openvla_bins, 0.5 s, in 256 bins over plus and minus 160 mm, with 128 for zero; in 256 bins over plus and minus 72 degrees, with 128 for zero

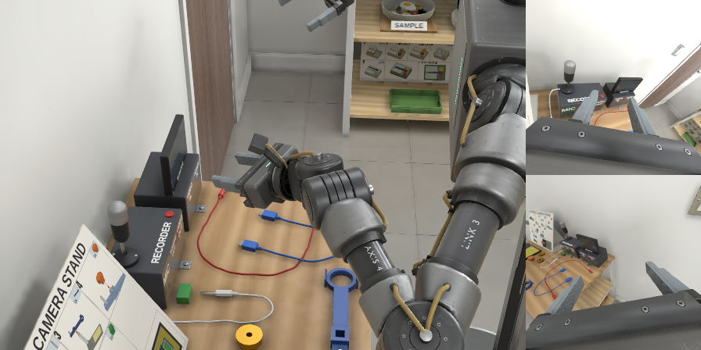R 80 -373 1732, -81 58 -11, -52 -61 60, 110. L -54 -8 1281, -69 -10 72, 61 -62 50, 53. Camera 1042, -2 -81 -59

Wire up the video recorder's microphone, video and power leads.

128 128 128 128 128 128 255 127 202 176 109 121 90 84
